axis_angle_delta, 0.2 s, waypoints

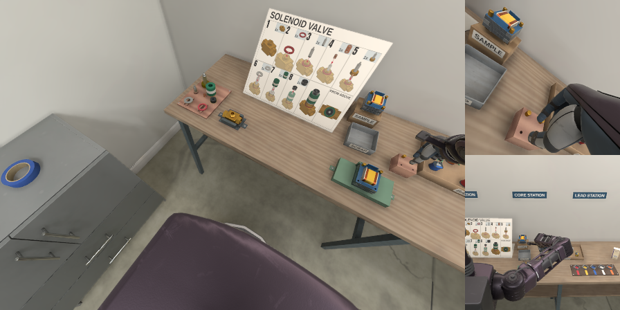R 603 -293 782, -2 -2 -100, 97 -22 -2, 8, tips 12 25 105, 13 54 105, 6 36 61, -8 34 55, -18 32 50. Base. Camera 107 33 1237, 42 26 -87, 53 -85 0

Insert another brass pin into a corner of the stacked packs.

position: 3.0 -2.6 -0.5; rotation: 0.08 -0.11 -0.99 10.6; gripper: 0.8; thumb: 0.0 0.0 0.0; index: 0.0 -0.1 0.0; middle: 0.0 0.0 0.0; ring: 0.0 0.0 0.0; little: 0.0 0.0 -0.1
base: 0.0 0.0 0.0
